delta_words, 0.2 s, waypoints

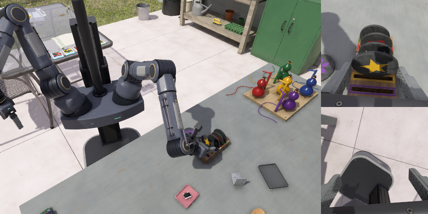R -689 729 680, 0 100 0, -86 0 51, 110. L 207 782 594, 63 57 52, 64 0 -77, 74. Base. Camera 1663, 0 68 73, 100 0 0

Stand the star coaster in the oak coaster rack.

R right 0 L down 11 tipaway 0 close 9 B500500500
